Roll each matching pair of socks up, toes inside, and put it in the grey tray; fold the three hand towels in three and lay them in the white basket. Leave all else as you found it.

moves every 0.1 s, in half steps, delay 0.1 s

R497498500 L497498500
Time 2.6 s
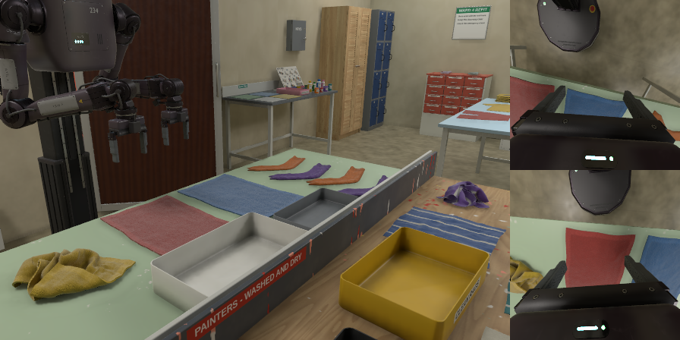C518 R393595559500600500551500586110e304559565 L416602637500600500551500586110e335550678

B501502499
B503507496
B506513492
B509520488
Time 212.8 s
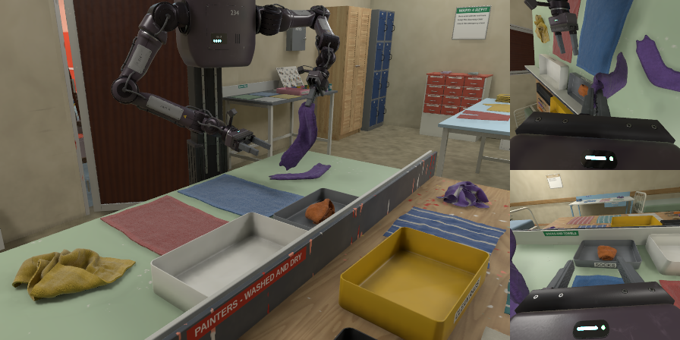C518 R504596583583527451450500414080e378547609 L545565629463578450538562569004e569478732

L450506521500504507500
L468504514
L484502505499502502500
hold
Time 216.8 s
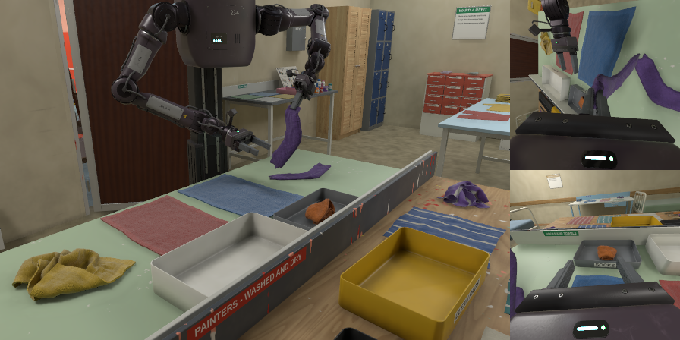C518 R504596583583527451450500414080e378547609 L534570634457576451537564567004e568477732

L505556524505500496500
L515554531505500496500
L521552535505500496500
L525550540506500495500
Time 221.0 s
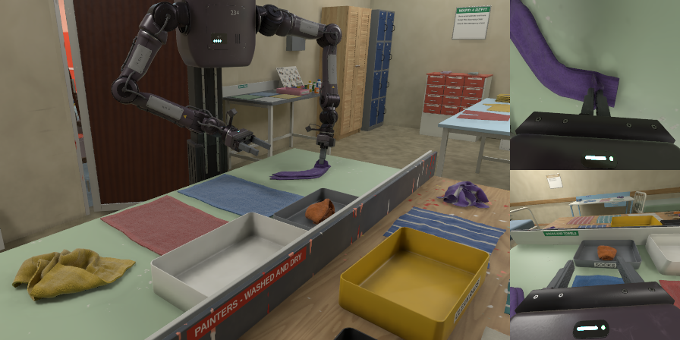C518 R504596583583527451450500414080e378547609 L573639677485595473546531583004e579499712

hold
hold
L499494502501502498540
L499492504501502498540
L501490506504500498540
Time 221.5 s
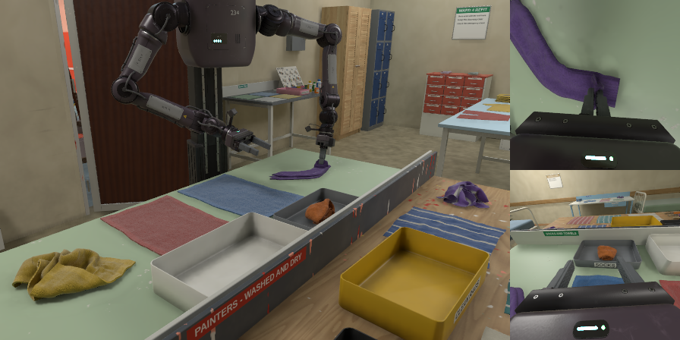C518 R504596583583527451450500414080e378547609 L573639677486595473546530583004e579499712

L501488508507500497540
L501488508508500496540
L501488508506500495540
L501490506506500495535
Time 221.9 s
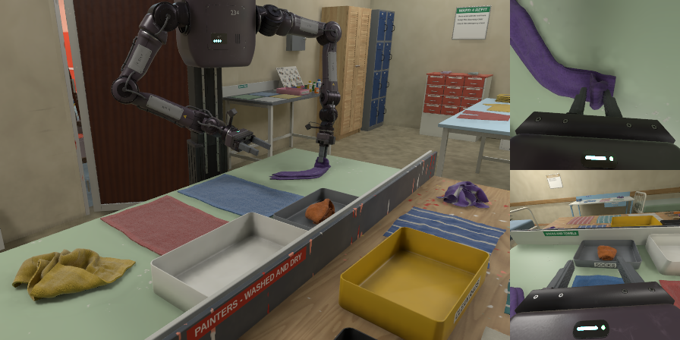C518 R504596583583527451450500414080e378547609 L573637679488597478547525585038e579496713

L503492507508500496500
L500494507507500497500
L498494506507500497500
L499496502505500496500
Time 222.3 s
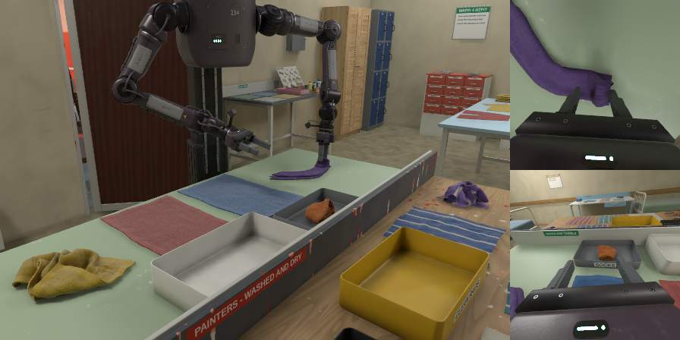C518 R504596583583527451450500414080e378547609 L574636680490598483548520586061e579495714

hold
hold
hold
L501504506503500500500
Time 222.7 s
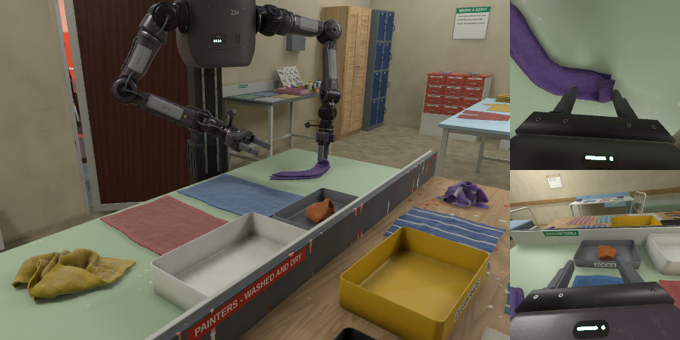C518 R504596583583527451450500414080e378547609 L574635680492598485548517586066e579495714

L504510508504500498500
L507518507508500496500
L507524507509500494500
L504526505
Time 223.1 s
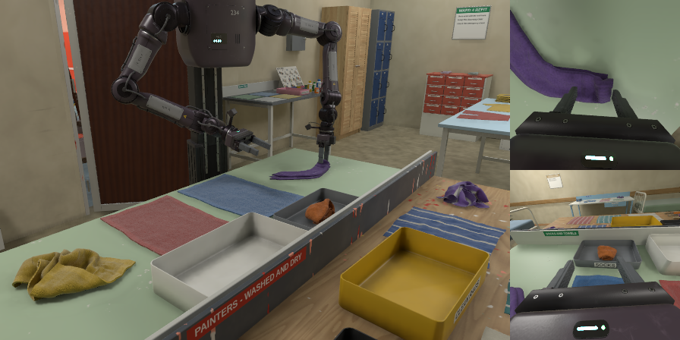C518 R504596583583527451450500414080e378547609 L576639681494599489548513587066e579497712

L499524504
L496518502
L497512500
L498506499500500500500
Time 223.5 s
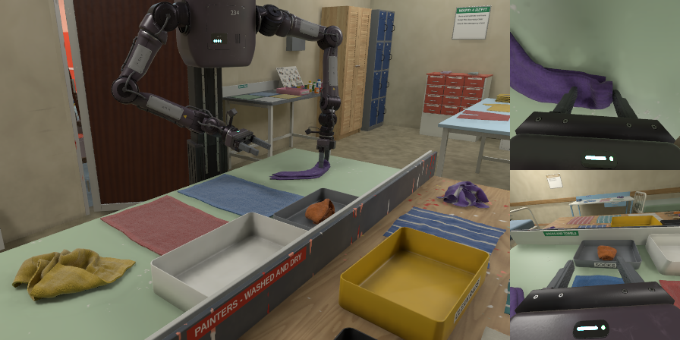C518 R504596583583527451450500414080e378547609 L576644682495599490548511587066e579501709

hold
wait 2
L497502500499500502495
hold
L497502500500500500495
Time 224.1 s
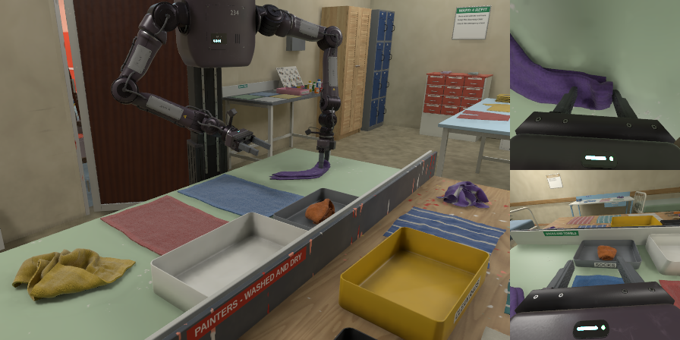C518 R504596583583527451450500414080e378547609 L576644682495599491548511587066e579502708

hold
hold
L498500499497500500495
hold
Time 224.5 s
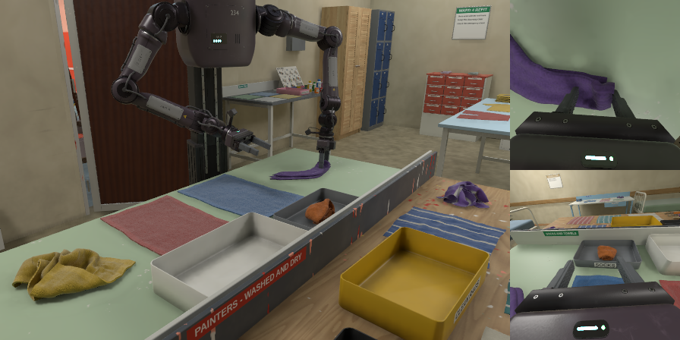C518 R504596583583527451450500414080e378547609 L576644682495600491548510587061e579502708

L498500499499500502495
hold
L498500499500500500495
hold
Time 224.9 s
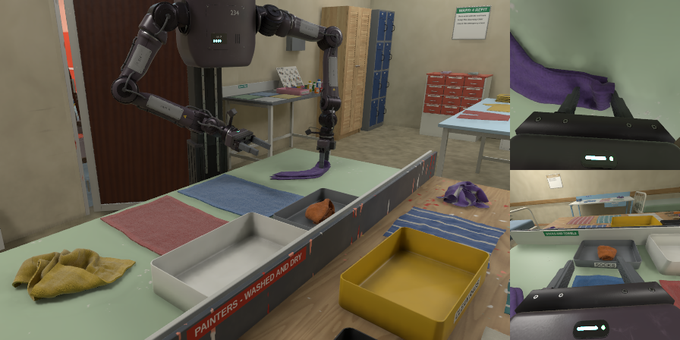C518 R504596583583527451450500414080e378547609 L576644682495599491548510587056e579502708

L498500499497500500500
hold
hold
L497500500500500500495
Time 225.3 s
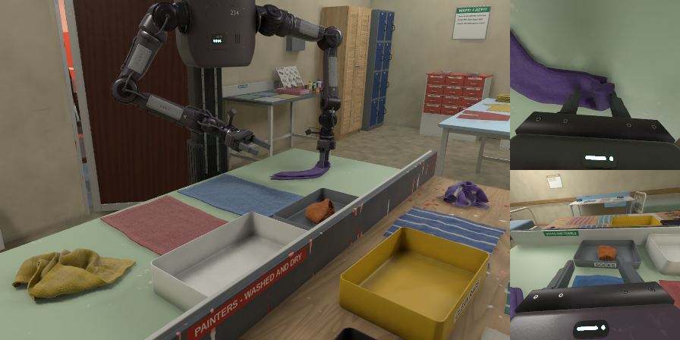C518 R504596583583527451450500414080e378547609 L576644682494599490548511587050e579502708

hold
L497500500500500500495
hold
L497498500500500500495
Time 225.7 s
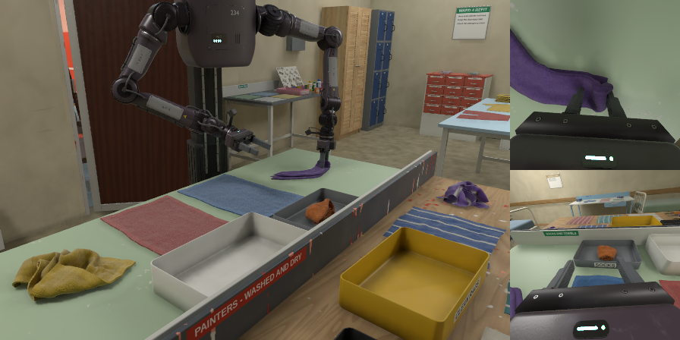C518 R504596583583527451450500414080e378547609 L576644682495599491548511587040e579502708

hold
L497500500500500500495
hold
L499498502500500500495
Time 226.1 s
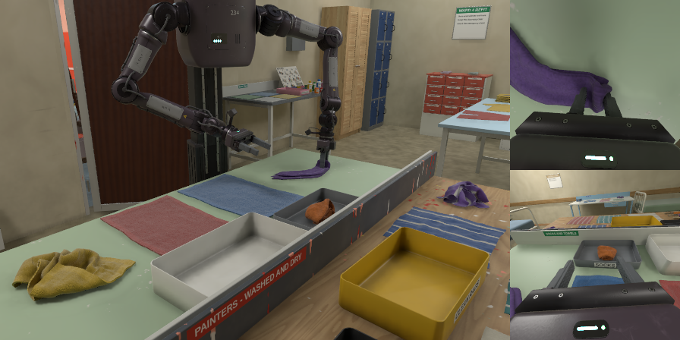C518 R504596583583527451450500414080e378547609 L576644681494599491548511587030e579502708

hold
L499500502500500500495
hold
L497500500498500499495
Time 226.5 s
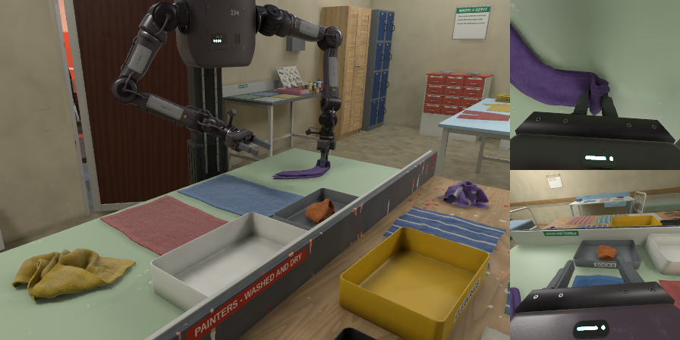C518 R504596583583527451450500414080e378547609 L576644682494599491548511587021e579502708

hold
L498500503501500498495
hold
L499500502500500500497
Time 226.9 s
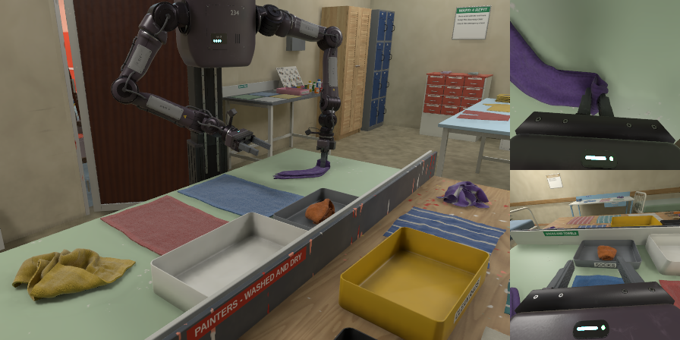C518 R504596583583527451450500414080e378547609 L576644682495599490548511587012e579502709

hold
L499500502500500500497
hold
hold
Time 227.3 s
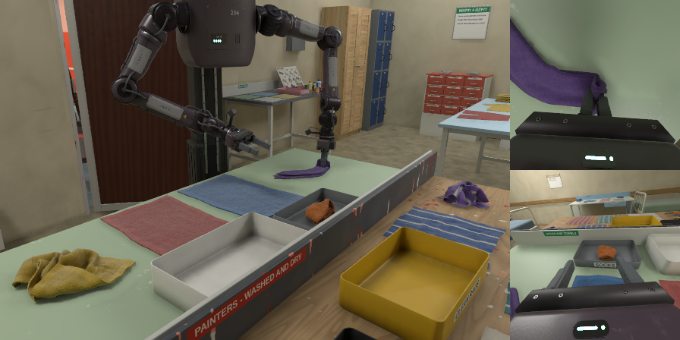C518 R504596583583527451450500414080e378547609 L576644682494599490548512587007e579502709

L497500500
L497500500501500498497
hold
hold
L497486500497500500500
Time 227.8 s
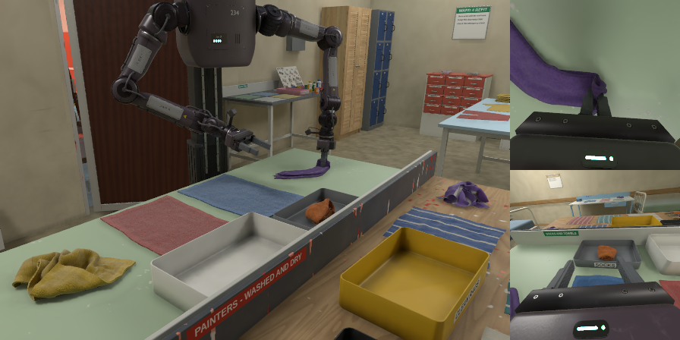C518 R504596583583527451450500414080e378547609 L576644682495599490548511587006e579502709

L497470498496500502500
L496452495493500503500
L494438491490500503500
L493428490488498503500
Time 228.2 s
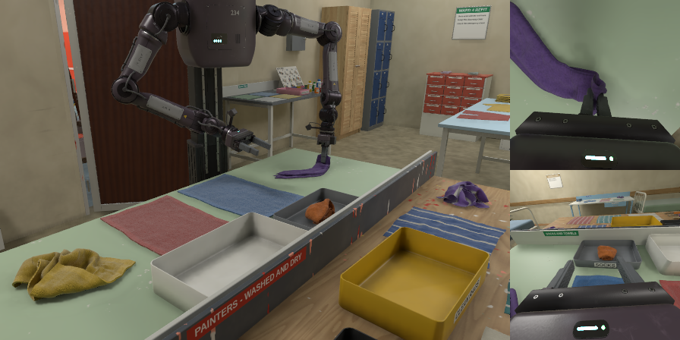C518 R504596583583527451450500414080e378547609 L576636681493599486547515587006e579497713

L493426485485498504500
L491426479485500504500
L492428470485500504500e478458541
L492436467486498505500e476470540
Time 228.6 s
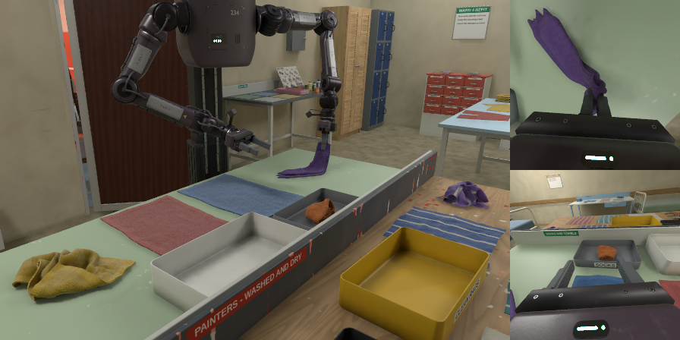C518 R504596583583527451450500414080e378547609 L575620677491597476546526585006e575485722

L492446467488498503500e479478529
L492460474490500503500
L493474485
L499486492497500500500
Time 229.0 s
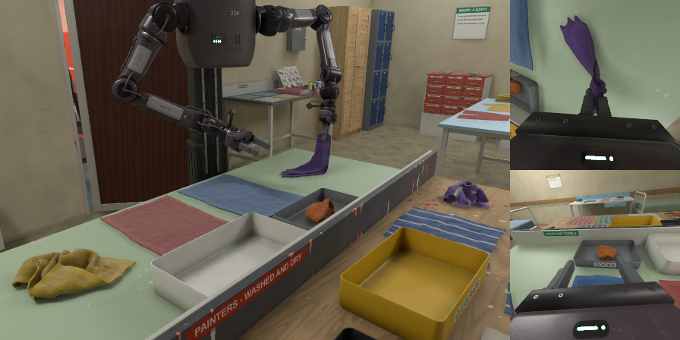C518 R504596583583527451450500414080e378547609 L573610671488594468545533583006e571479729

hold
L497500500
hold
hold
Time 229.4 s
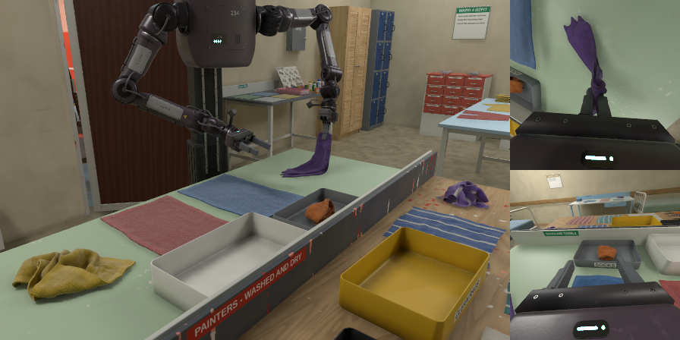C518 R504596583583527451450500414080e378547609 L574609670488594468545534583006e570478730

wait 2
L497486493497498500500
L496472485494498501500
L497454473490498500500
L496442465487496501500
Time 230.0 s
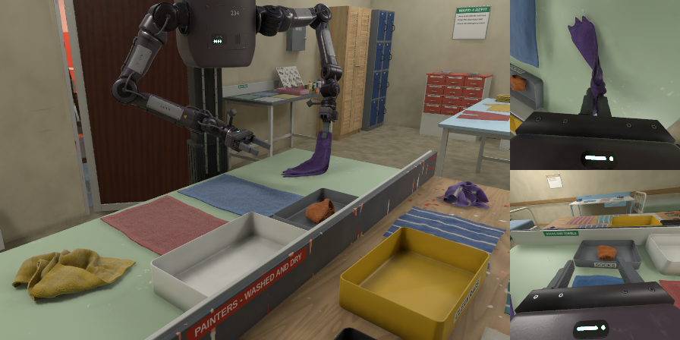C518 R504596583583527451450500414080e378547609 L573606668488593466544536582006e569477731

L496436458484496501500
L497434453484496501500
L499434450484494501500
L499438450484494501500
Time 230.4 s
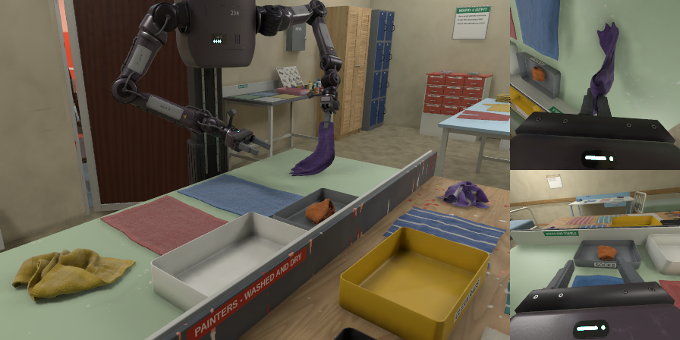C518 R504596583583527451450500414080e378547609 L573593659489589456541545579006e565472736

L500442446487496501500
L502442442487496501500
L505442439489496502500
L507442436488496503500e503518500
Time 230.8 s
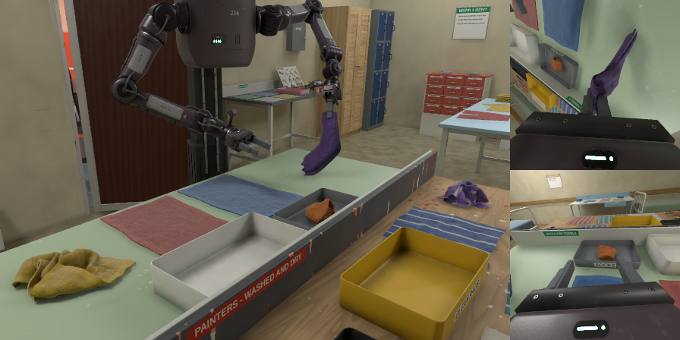C518 R504596583583527451450500414080e378547609 L574580647490584447538553576006e562471738

L508444431488496503500
L506446430489496502500
L502450432489498502500
L496454433487496501500
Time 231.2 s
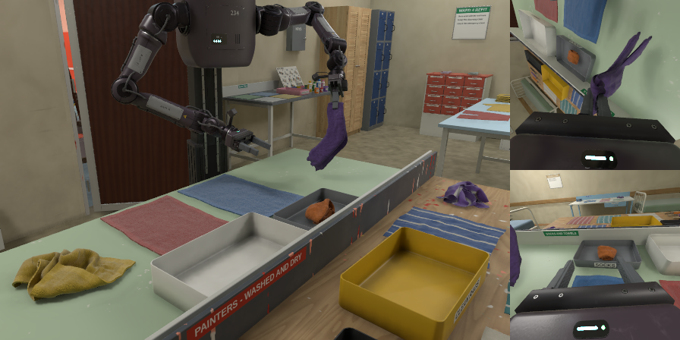C518 R504596583583527451450500414080e378547609 L576568632490579440535560572006e564474737

L490458436487496501500
L482462440489496502500
L475466442490498503500
L467470444493500503500
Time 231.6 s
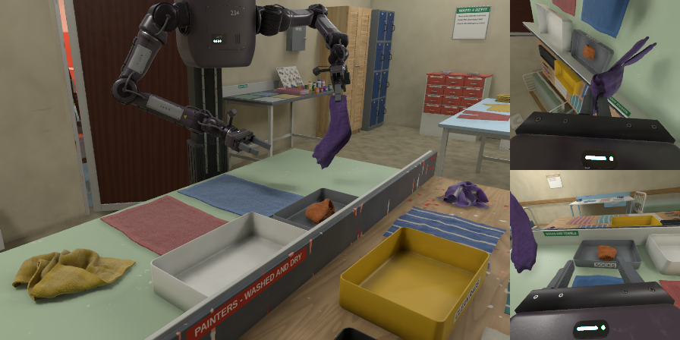C518 R504596583583527451450500414080e378547609 L575559618491574433532566568006e568477733

L464472444495500504500
L462472443495500504500
L459474443495502504500
L456474441494502501500
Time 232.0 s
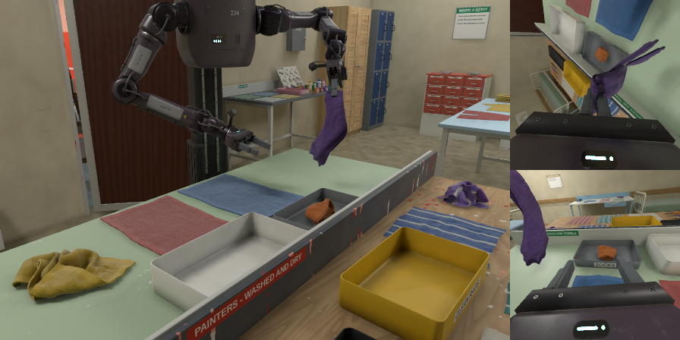C518 R504596583583527451450500414080e378547609 L568553605489570430530570565006e573481726

L455476440494500501500
L452478440495500504500
L450480439495500504500
L447482440496502502500
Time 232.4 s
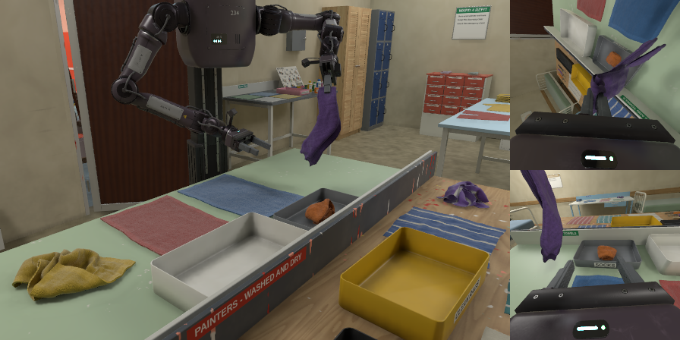C518 R504596583583527451449500414080e378547609 L558548592487568428529572562006e579486715

L443484439496502502500
L439486441495500504500e516516423
L440488447495500504500e512520429
L447492454496500502500e505540439
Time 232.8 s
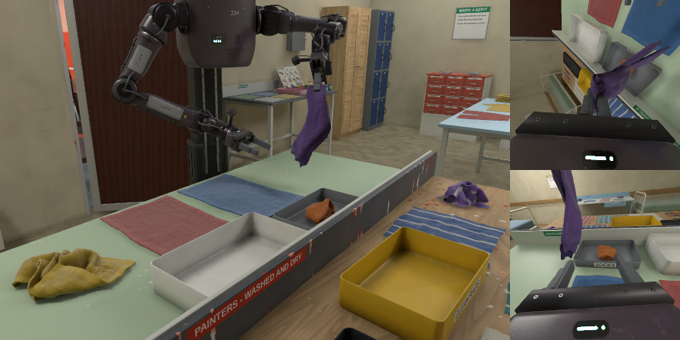C518 R504596583583527451449500414080e378547609 L546545578485565426528575560006e584490699

L457496467496500502504e498544454
L472498480e497532470
L486496492
hold
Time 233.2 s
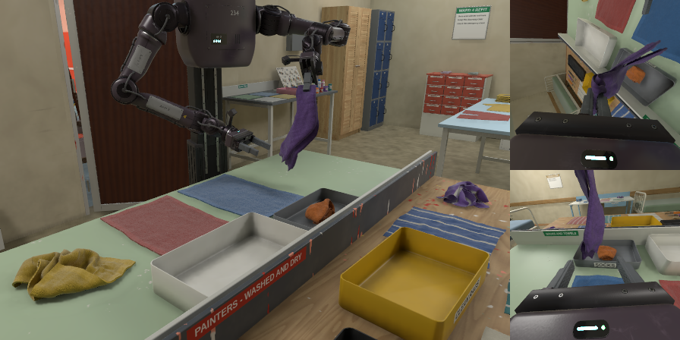C518 R504596583583527451449500414080e378547609 L537544570484563424527577558006e584498689

hold
hold
hold
hold
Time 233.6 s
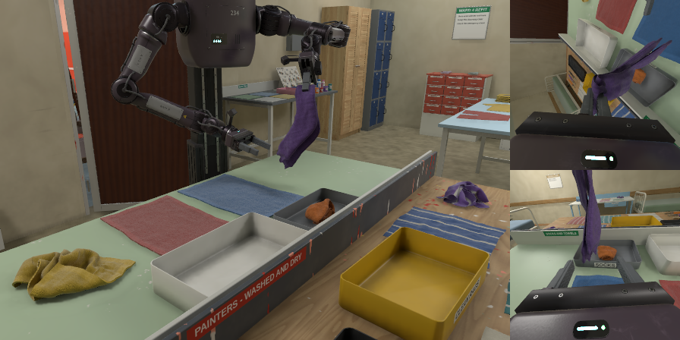C518 R504596583583527451450500414080e378547609 L537544570484563424527577558006e584498689

hold
hold
hold
hold
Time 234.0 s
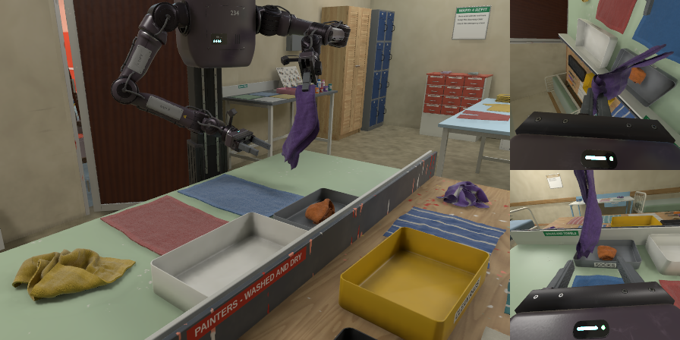C518 R504596583583527451450500414080e378547609 L537544569484563424527577558006e584498689

hold
hold
hold
hold
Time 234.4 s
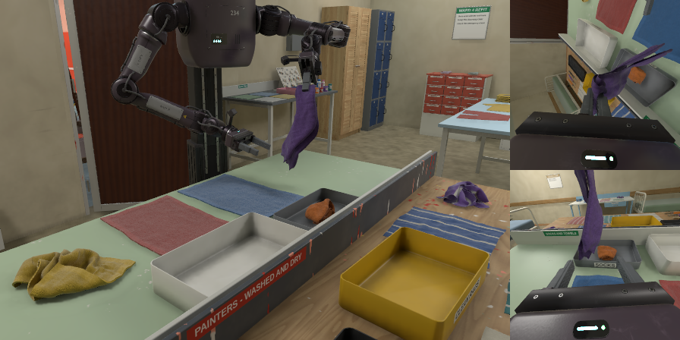C518 R504596583583527451450500414080e378547609 L537544570484563424527577558006e584498689

hold
hold
hold
hold
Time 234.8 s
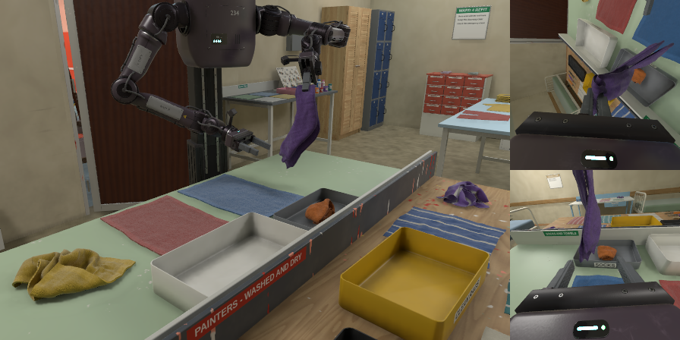C518 R504596583583527451450500414080e378547609 L537544570484563424527577558006e584498689

hold
hold
hold
hold
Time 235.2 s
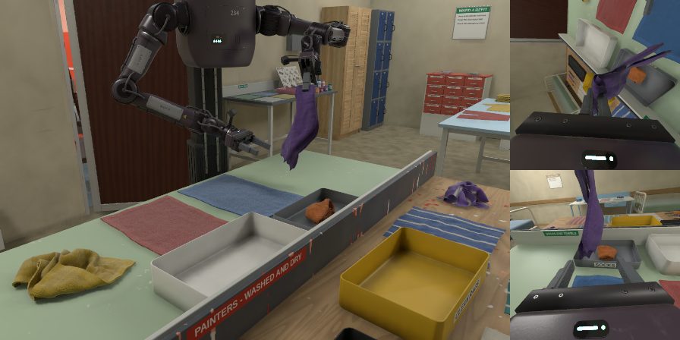C518 R504596583583527451450500414080e378547609 L537544570484563424527577558006e584498689

hold
hold
hold
hold
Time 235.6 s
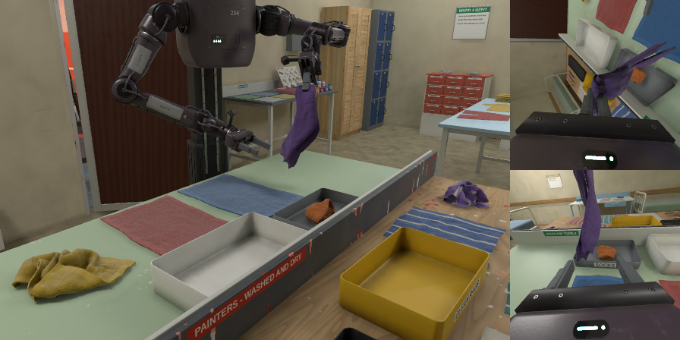C518 R504596583583527451450500414080e378547609 L537544570484563424527577558006e584498689

hold
hold
hold
hold
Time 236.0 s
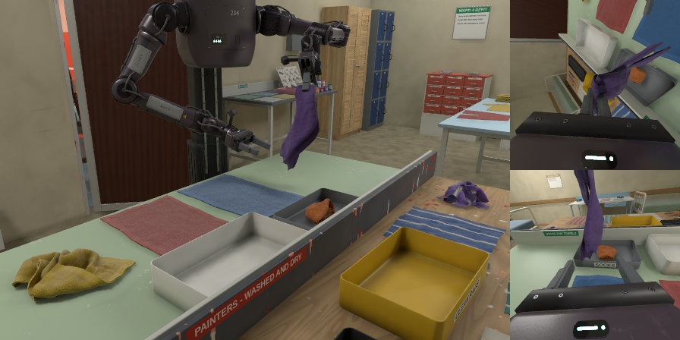C518 R504596583583527451450500414080e378547609 L537544570484563424527577558006e584498689

hold
hold
hold
hold
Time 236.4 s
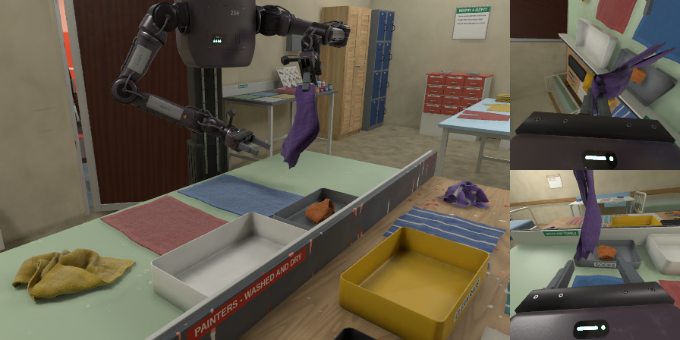C518 R504596583583527451450500414080e378547609 L537544570484563424527577558006e584498689

hold
hold
hold
hold
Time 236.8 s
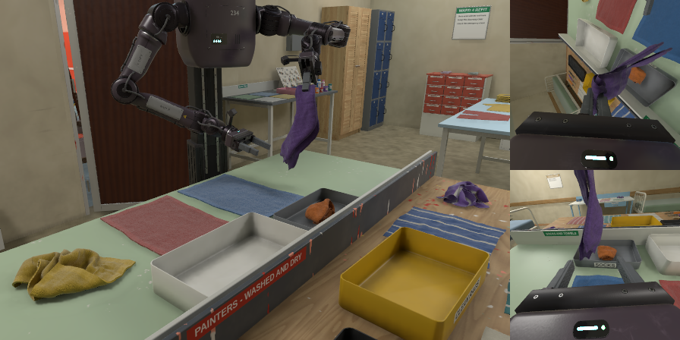C518 R504596583583527451450500414080e378547609 L537544570484563424527577558006e584498689

hold
hold
hold
R505494506502504501500
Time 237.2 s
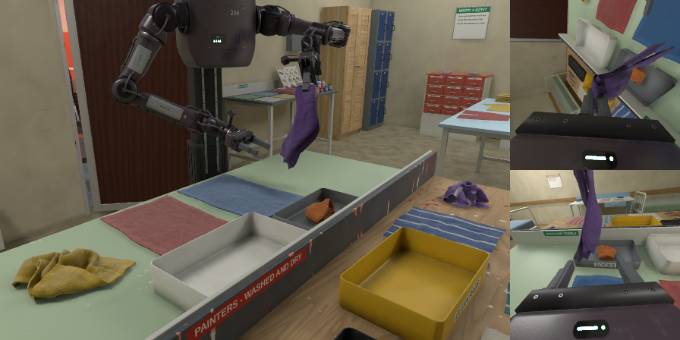C518 R504596583583527451450500414080e378547609 L537544570484563424527577558006e584498689

R513490512504508505500
R523486516505514506500
R530486517507520510500
R532488513509522511500
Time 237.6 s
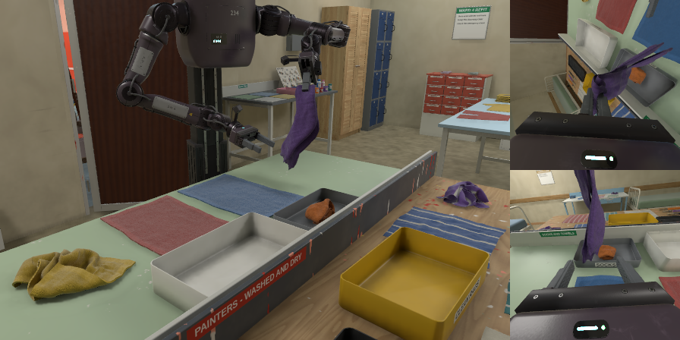C518 R508594586578532446443501418080e381550612 L537544569484563424527577558006e584498689

R533490506509522511500
R530494499509522511500e568524525
R528496496510524510500e575518512
R526498492510524510500e578514502
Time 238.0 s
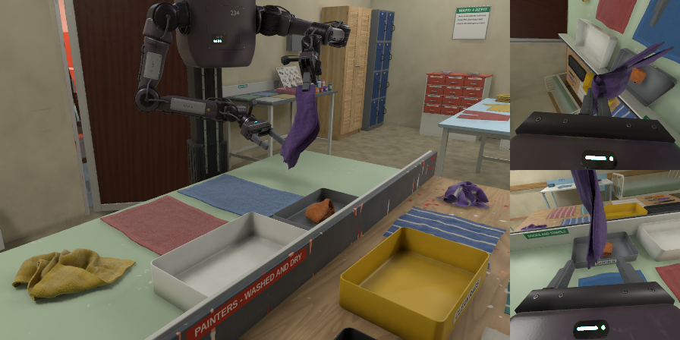C518 R515592586564543436429501429080e394556620 L537544570484563424527577558006e584498689

R525502486509522511500e578508487
R524508480509516509500e568502475
R522516474506512505500e553496472
R519524467505510504500e539492469
